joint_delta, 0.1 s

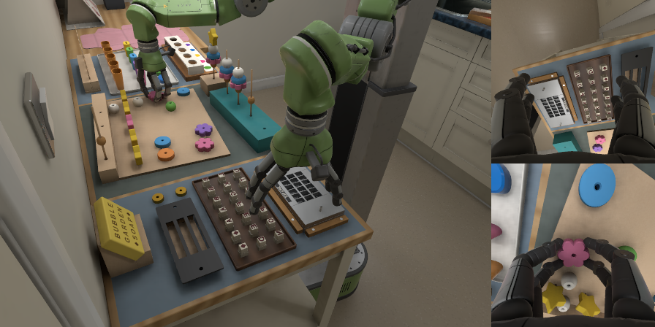R joints 8 -10 58 41 145 109 19, 506 -255 30, 0 0 -100, -47 88 0, 29, tips 18 -21 147, 18 23 147, -18 23 147, -18 -23 147. L joints 40 -33 75 67 124 143 -107, 347 424 148, 0 0 -100, 98 -18 0, 126, tips 18 74 147, 18 -74 147, -18 -74 147, -18 74 147. Torso joints 843. Base. Camera 581 799 576, -27 -72 -64, -94 34 2

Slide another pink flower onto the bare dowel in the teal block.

R492462548527472553516485t500507497i500490497m500488496r500509497 L501499500501500500499500 B500500500
